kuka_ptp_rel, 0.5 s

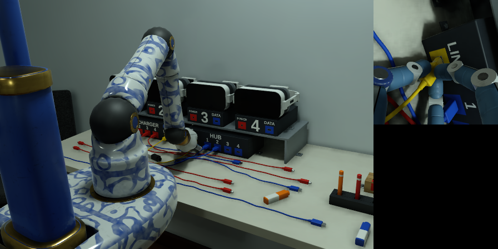R joints -19 60 -1 112 -5 -52 62, 635 207 32, 80 33 -49, 56 -71 42, 9, tips 0 -15 145, 6 3 142, -14 8 146. Torso joints 574. Base. Camera -518 -651 612, 75 57 -33, 59 -81 -6

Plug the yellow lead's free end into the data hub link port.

PTP_REL {A1 -8.17, A2 0.69, A3 0.22, A4 -3.14, A5 26.37, A6 2.31, A7 -5.55}
GRIP(0.0)
SET_thumb({thumb_x 0.0, thumb_y 4.8, thumb_z -2.6})
SET_index({index_x -7.2, index_y -4.0, index_z -4.7})
SET_middle({middle_x 9.2, middle_y -2.7, middle_z -5.1})
